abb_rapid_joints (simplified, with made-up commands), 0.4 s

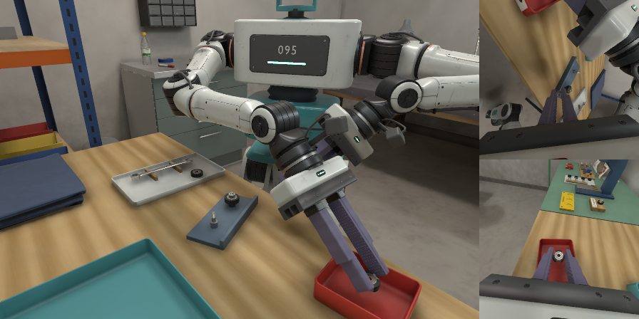R joints 76 -7 -79 57 -109 45 1, 598 237 852, 36 65 -67, 88 -48 0, 30. L joints 79 66 -87 131 -98 40 109, 417 80 875, 32 -67 -67, 55 -45 71, 12. Torso joints 263. Base. Camera 964 186 1175, -85 -33 -42, -36 93 0
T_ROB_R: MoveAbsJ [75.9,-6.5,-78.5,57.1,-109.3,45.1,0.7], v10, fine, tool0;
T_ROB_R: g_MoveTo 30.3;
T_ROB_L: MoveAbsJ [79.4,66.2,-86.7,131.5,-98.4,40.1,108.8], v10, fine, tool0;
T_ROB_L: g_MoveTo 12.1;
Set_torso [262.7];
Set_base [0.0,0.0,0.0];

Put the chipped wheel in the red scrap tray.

T_ROB_R: MoveAbsJ [73.1,-6.9,-79.6,55.1,-109.8,42.3,-1.2], v80, fine, tool0;
T_ROB_R: g_MoveTo 22.1;
T_ROB_L: g_MoveTo 9.1;
